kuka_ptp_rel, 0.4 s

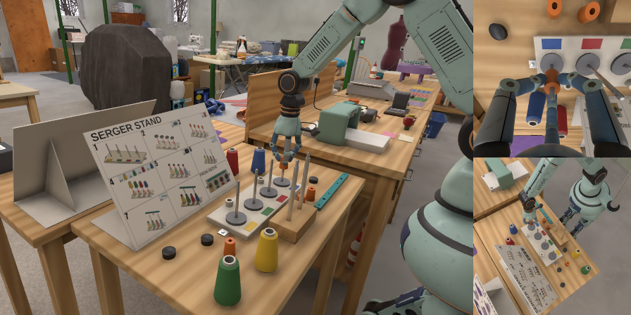R joints 0 27 108 1 38 -64, 457 0 110, -1 1 -100, 45 89 0, 20, tips 0 -18 146, 16 9 146, -16 9 146. Torso joints 279. Camera 38 811 505, 55 -73 -41, -78 -62 5

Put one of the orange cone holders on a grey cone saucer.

PTP_REL {A1 0.00, A2 4.84, A3 0.17, A4 0.09, A5 -5.02, A6 -0.11}
GRIP(5.6)
